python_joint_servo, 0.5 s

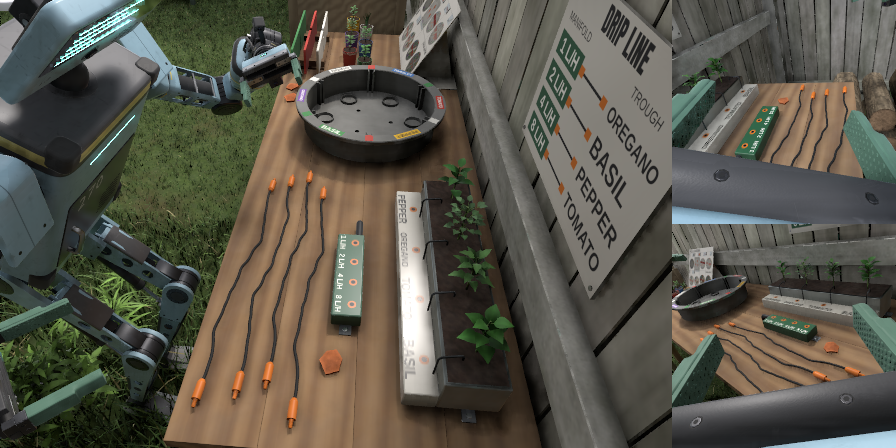R joints 21 50 60 117 -56 78 -33, 378 -442 298, 67 74 -7, 74 -67 0, 110. L joints 57 47 3 128 -71 58 -44, 448 191 293, 34 -94 -7, -88 -29 -37, 110. Torso joints 360. Base. Camera 713 -663 771, -10 70 -71, 99 16 2
right.servo_j([0.368, 0.866, 1.050, 2.040, -0.972, 1.353, -0.583])
right.gripper.move(0.110)
left.servo_j([0.991, 0.828, 0.045, 2.237, -1.231, 1.019, -0.773])
left.gripper.move(0.110)
torso.move(0.360)
base.move(0.000, 0.000, 0.000)

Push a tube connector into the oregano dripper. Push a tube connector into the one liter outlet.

right.servo_j([0.369, 0.866, 1.048, 2.040, -0.972, 1.352, -0.583])
left.servo_j([0.991, 0.828, 0.045, 2.236, -1.231, 1.020, -0.774])
base.move(0.023, -0.064, 0.061)
